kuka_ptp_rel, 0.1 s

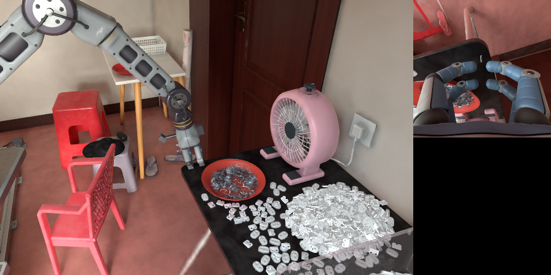R joints -8 45 94 -6 27 -73, 963 83 97, 24 -1 -97, 6 100 0, 14, tips 18 -15 131, 18 15 131, -18 15 131, -18 -15 131. Torso joints 333. Base. Camera 836 -780 760, 15 83 -54, 98 -18 1

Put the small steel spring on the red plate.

PTP_REL {A1 0.00, A2 0.43, A3 -0.03, A4 -0.10, A5 -0.41, A6 0.11}
GRIP(13.8)
